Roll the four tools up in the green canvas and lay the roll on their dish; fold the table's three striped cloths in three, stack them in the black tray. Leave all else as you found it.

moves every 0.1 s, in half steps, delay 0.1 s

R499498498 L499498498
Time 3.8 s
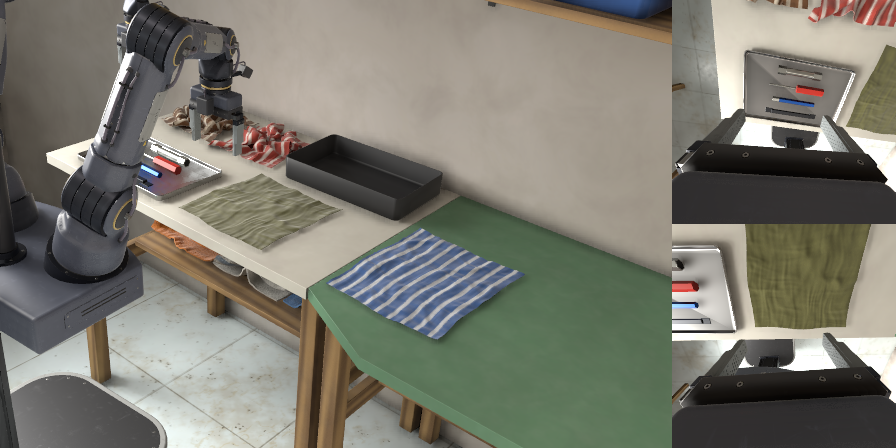C529 R447685666500600500582500443110e433603593 L392674735500600500582500443110e329608688

L497498499
L496500500 B500499500
L492500501 B500497499
L491498504 B500496499
R499500498 L489498504 B501495499
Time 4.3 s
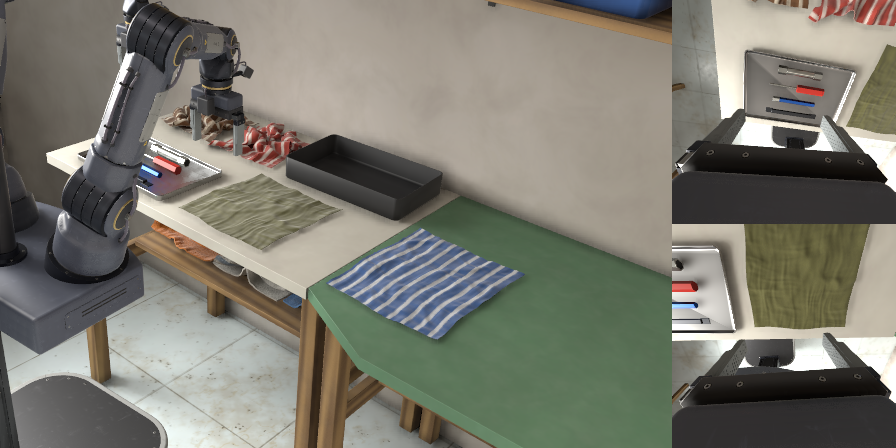C529 R448685666500600500582500443110e433603592 L392674735500600500582500443110e329607688

L485498506 B501494499
L481498507 B501492498
L481498506500498500500 B501491498
L479498506 B501490498
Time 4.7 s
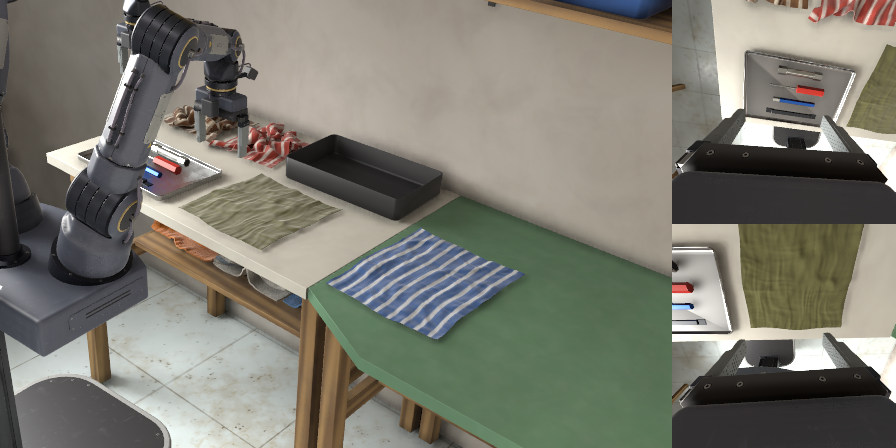C529 R450685664500600500582500442110e435603591 L392674735500600500582500442110e330607687

L476500510 B501489498
L473500513 B501488497
L473498513500498500500 B501488497
L470498512 B501487497
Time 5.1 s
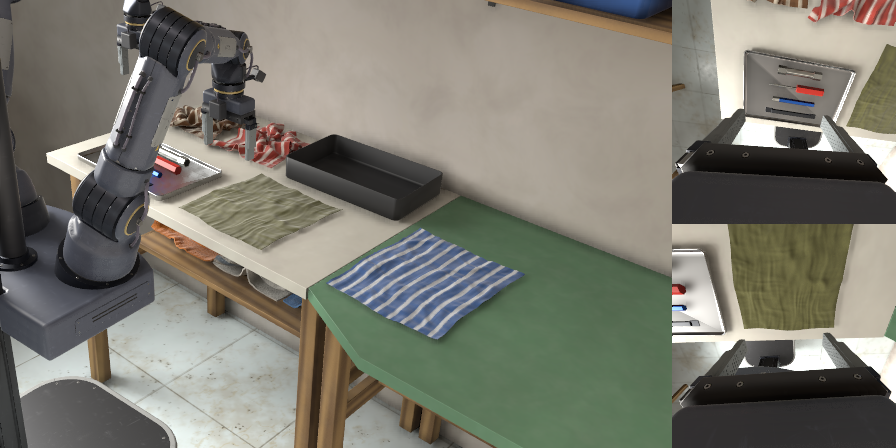C529 R455685661500600500581500442110e439603588 L392674735500600500582500442110e332607685

L468498513 B502486497
L467498515 B502485497
L467498515500498500500 B502484497
L465498514 B501484497
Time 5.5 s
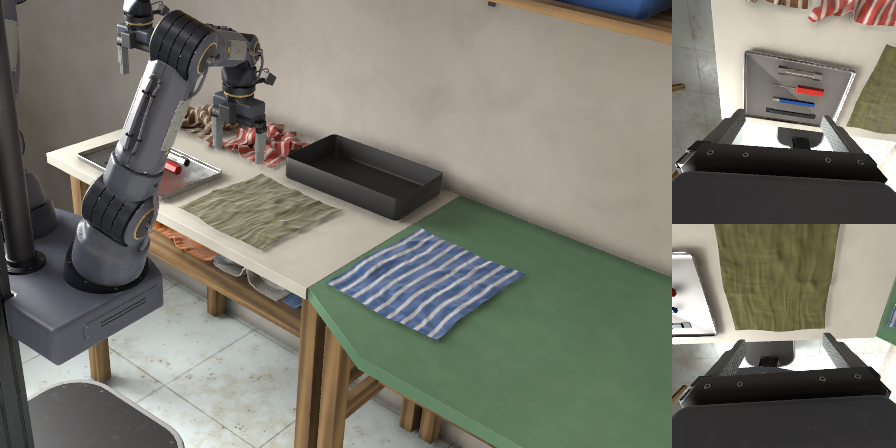C529 R461685657500600500581500441110e444603585 L392674735500600499582500442110e335607682

L463500515 B501483496
L463500515 B501483496
L464498517502498499500 B502483496
L463498519 B502483496
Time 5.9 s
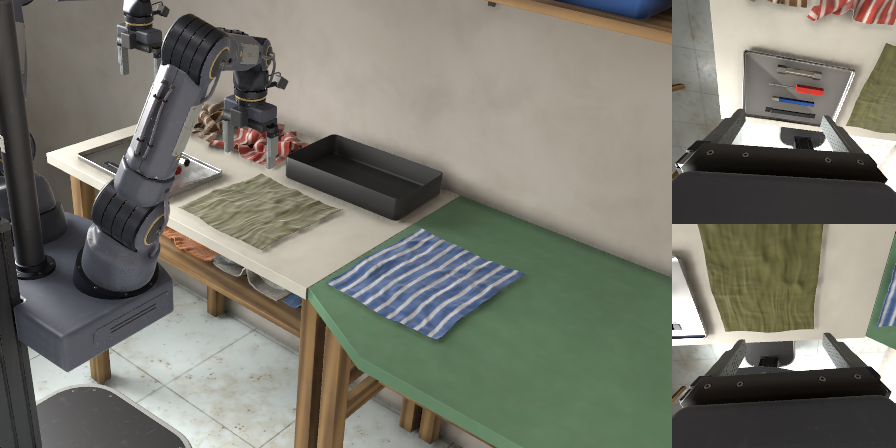C529 R467685652500600500580500440110e450603580 L392674734500600499582500442110e339606678

L464498517500498500500 B502483496
L464498517 B502482496
L464498517 B502482497
L465498516501498502500 B501483497
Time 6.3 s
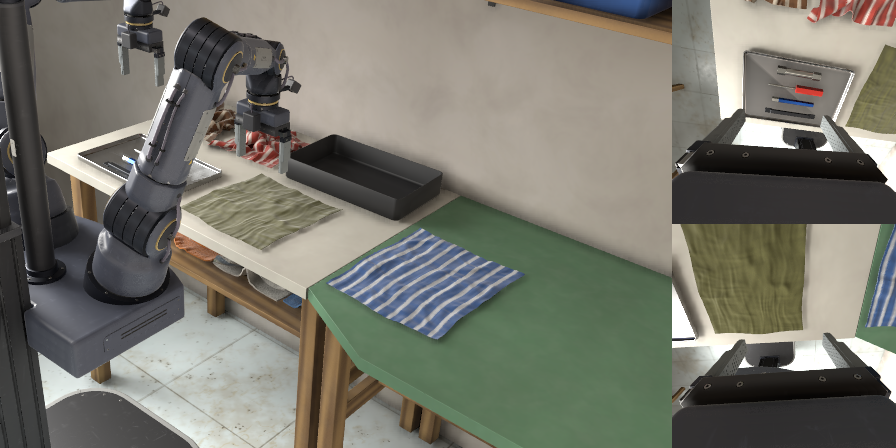C529 R475685647500600500579500439110e456603575 L393674735500600499582500442110e343606674

L463498515 B501484496
L463500515500498500500 B501484496
L467500515 B502484497
L467498515 B502485497
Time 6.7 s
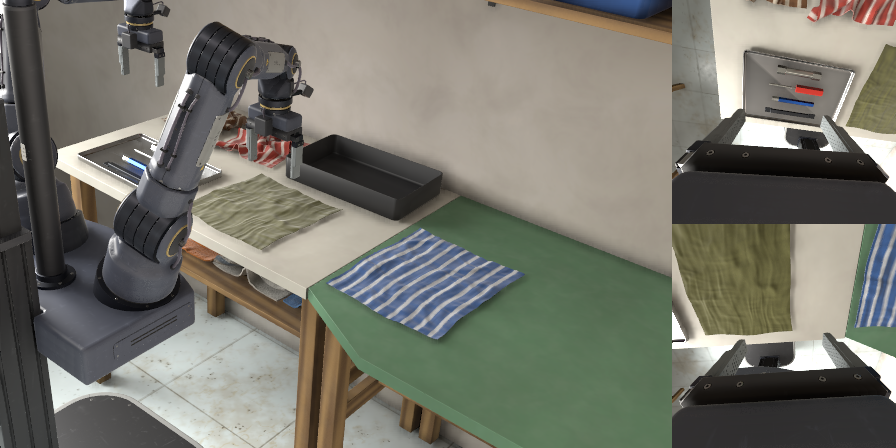C529 R481685643500600500579500438110e462603571 L393674734500600500582500443110e348606671

L468498513 B502486497
L470498512500498500500 B501487497
L470498512 B501487497
L476498510 B501488497
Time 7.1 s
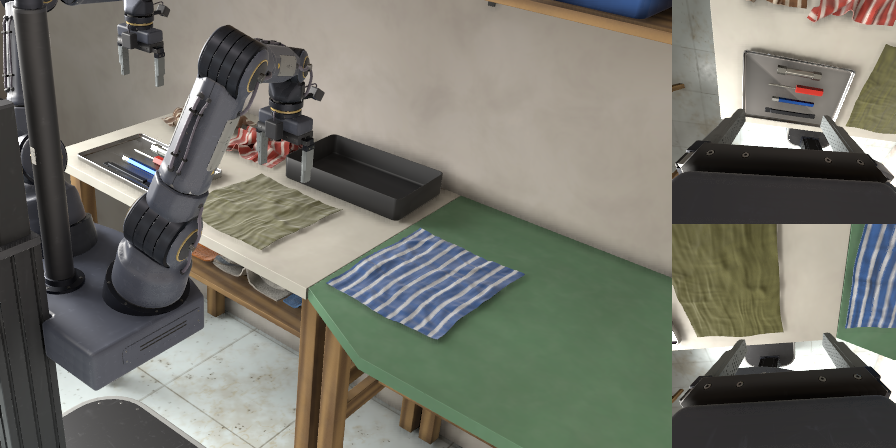C529 R486685639500600500578500438110e467603567 L392674734500600499582500443110e352607668

L478498509 B501489498
L478500511 B501490498
L480498508502498499500 B501491498
L483500507 B501492498
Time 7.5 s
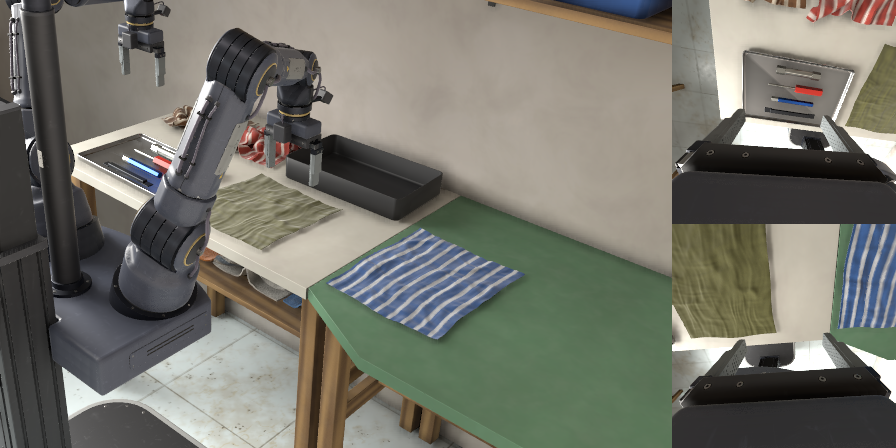C529 R491685635500600500578500437110e471603564 L393674734500600499582500442110e355607666

L484498504 B501493499
L489498504 B500495499
L490498502 B500496499
L494500500
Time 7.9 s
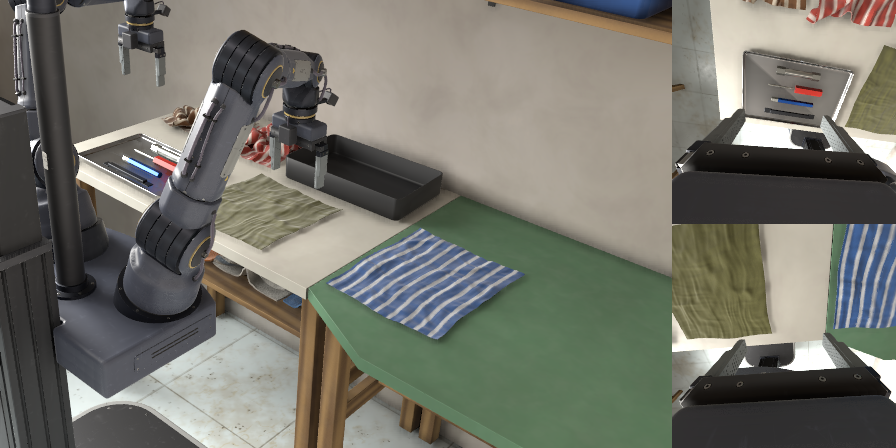C529 R493685634500600500578500437110e473603562 L393674734500600500582500442110e357607664

hold
hold
hold
hold
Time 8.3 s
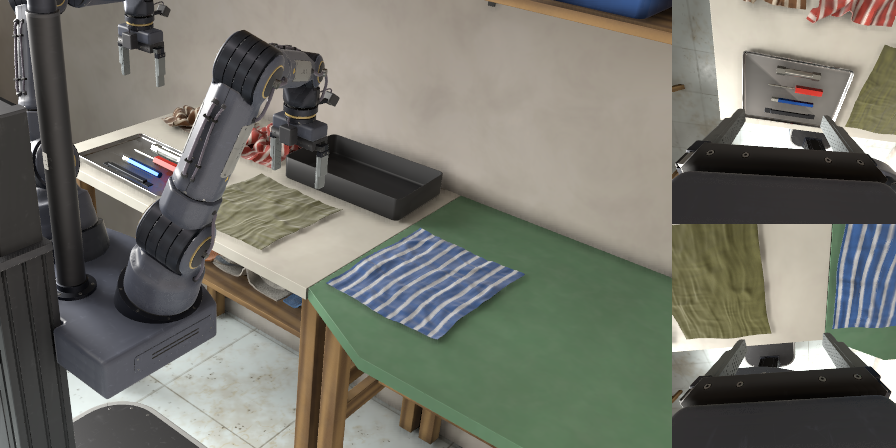C529 R493685633500600500578500437110e474603561 L393674734500600500582500442110e358607664

R502502499503494501500 L501504497500506500500
R504504499506488500500 L502510495500514500493
R508506499509482501500 L506518493500520500500
R508506499509476501500 L505520491500526500487
R511510500512472502500 L508526493500530500500
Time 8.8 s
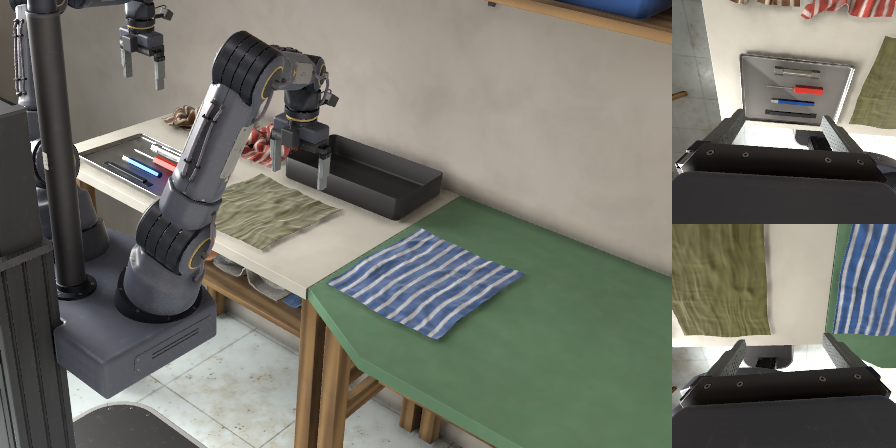C529 R494686634499600504582503443110e474603560 L394676734500600500576500435110e358607665

R511512500513470501500 L508528493500532500482
R511512500513468501500 L509528490500534500500
R511510500513466501500 L509528490502536499494
R511510500513468501500 L510528492502534499500
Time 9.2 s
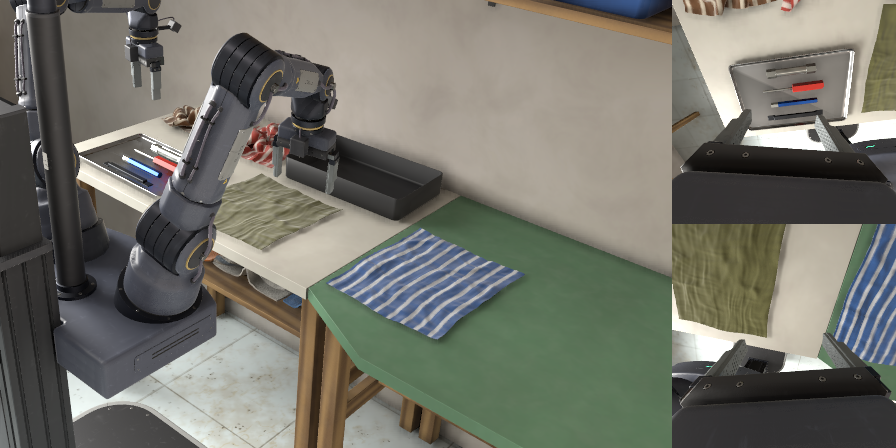C529 R497689634497599512593508463110e474603558 L395682732500600500559500419092e358607665

R511510500515468500500 L509530490500534500495
R511510500515468500500 L509530490500534500500
R510510498513468501500 L510530492500534500494
R510512498513468501500 L510530492500536500500
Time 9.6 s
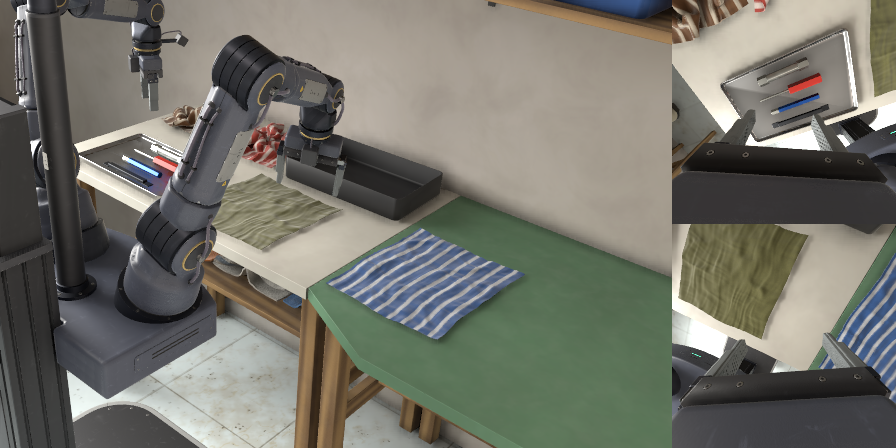C529 R499691634492598521599511487110e474604556 L398689731500600500537500407081e358608666

R511512500513468501500 L510528492500534500494
R510510498513468501500 L509528490500534500500
R508510499513468501500 L507528491502534499495
R508510499513468501500 L507530491500534500500
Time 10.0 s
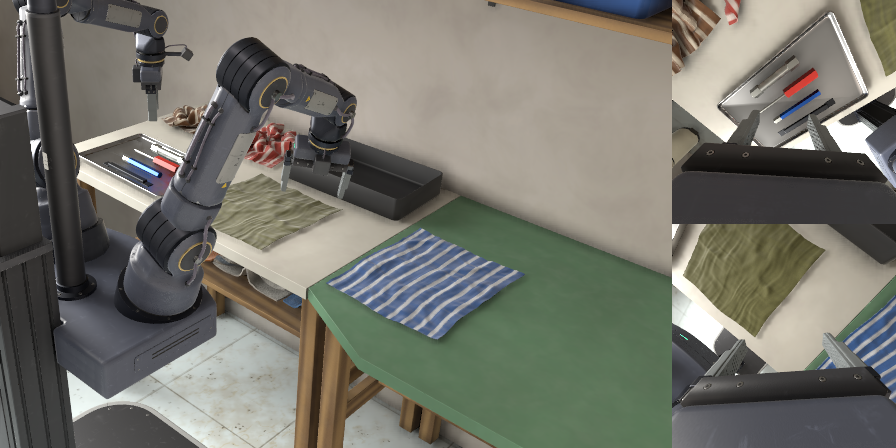C529 R501694634485595527599512512110e476605556 L400695729500600500512500401069e359609668

R510510498513468501500 L510528492500534500494
R510510498513466501500 L510530492500536500500
R510510498513468501500 L509528490500534500494
R510510498515468500500 L509530490500534500500
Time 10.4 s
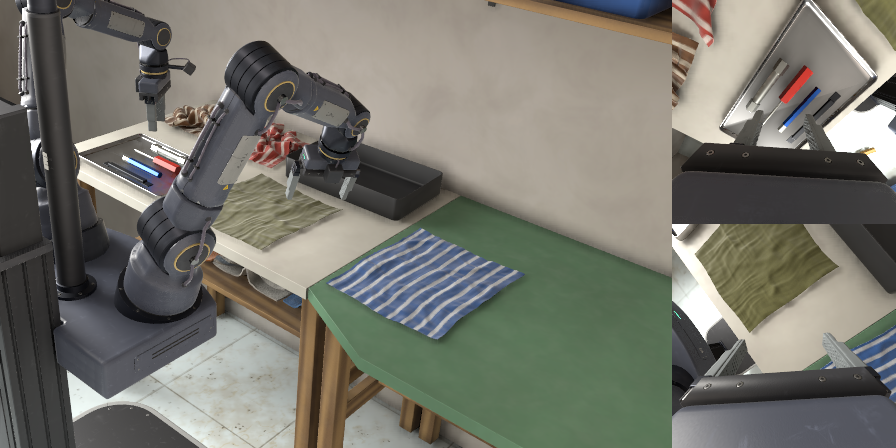C529 R504696634477592532593511536110e480606557 L402702728500600500486500401058e359610670

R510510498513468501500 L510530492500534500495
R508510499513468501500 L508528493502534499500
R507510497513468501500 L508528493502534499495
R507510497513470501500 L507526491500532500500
